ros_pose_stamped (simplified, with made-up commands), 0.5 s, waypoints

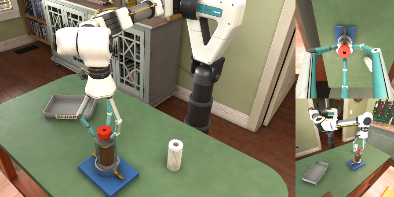R 645 37 194, 0 0 -100, -89 46 0, 54, tips 0 -33 199, 29 17 200, -29 17 200. Camera 1010 551 744, -61 -56 -56, -69 73 2
pose: {position: {x: 0.6449, y: 0.0367, z: 0.1942}, orientation: {x: -0.521, y: 0.854, z: -0.001, w: 0.001}}
gripper: {position: 0.0544}
thumb: {thumb_x: 0.0000, thumb_y: -0.0333, thumb_z: 0.1991}
index: {index_x: 0.0292, index_y: 0.0169, index_z: 0.1997}
middle: {middle_x: -0.0292, middle_y: 0.0172, middle_z: 0.1996}

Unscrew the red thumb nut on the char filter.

pose: {position: {x: 0.6449, y: 0.0363, z: 0.1939}, orientation: {x: 0.074, y: 0.997, z: 0.000, w: -0.001}}
thumb: {thumb_x: 0.0000, thumb_y: -0.0332, thumb_z: 0.1990}
index: {index_x: 0.0291, index_y: 0.0175, index_z: 0.1996}
middle: {middle_x: -0.0289, middle_y: 0.0171, middle_z: 0.1995}
